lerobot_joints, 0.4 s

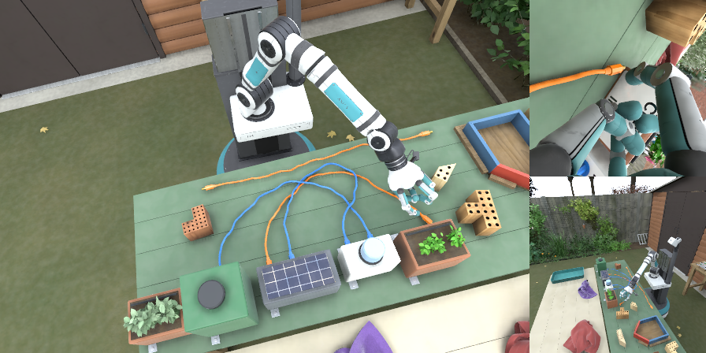R joints -38 20 96 -22 16 62, 650 425 55, 66 38 -65, 75 -24 61, 41, tips 0 30 96, 27 -9 147, 16 22 108, -17 23 147, 16 4 113. Torso joints 428. Base. Camera 986 -9 1028, -48 -1 -88, 16 98 -10
{"j1.pos": -37.7, "j2.pos": 19.9, "j3.pos": 96.2, "j4.pos": -21.7, "j5.pos": 16.1, "j6.pos": 61.9, "grip.pos": 26, "thumb_x.pos": 0.0, "thumb_y.pos": 30.0, "thumb_z.pos": 95.6, "index_x.pos": 26.9, "index_y.pos": -8.7, "index_z.pos": 146.5, "middle_x.pos": 16.0, "middle_y.pos": 21.8, "middle_z.pos": 108.5, "ring_x.pos": -16.6, "ring_y.pos": 22.7, "ring_z.pos": 146.6, "little_x.pos": 15.9, "little_y.pos": 4.3, "little_z.pos": 113.2, "t1.pos": 427.6, "forward.pos": 0.0, "left.pos": 0.0, "turn_left.pos": 0.0}

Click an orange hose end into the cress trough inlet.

{"j1.pos": -38.4, "j2.pos": 20.5, "j3.pos": 95.5, "j4.pos": -29.6, "j5.pos": 16.3, "j6.pos": 71.4, "grip.pos": 25, "thumb_x.pos": 0.0, "thumb_y.pos": 27.6, "thumb_z.pos": 100.5, "index_x.pos": 26.7, "index_y.pos": -8.7, "index_z.pos": 146.8, "middle_x.pos": 16.4, "middle_y.pos": 22.4, "middle_z.pos": 108.7, "ring_x.pos": -16.9, "ring_y.pos": 21.9, "ring_z.pos": 147.4, "little_x.pos": 18.6, "little_y.pos": 6.0, "little_z.pos": 107.0, "t1.pos": 427.6, "forward.pos": 0.0, "left.pos": 0.0, "turn_left.pos": 0.0}
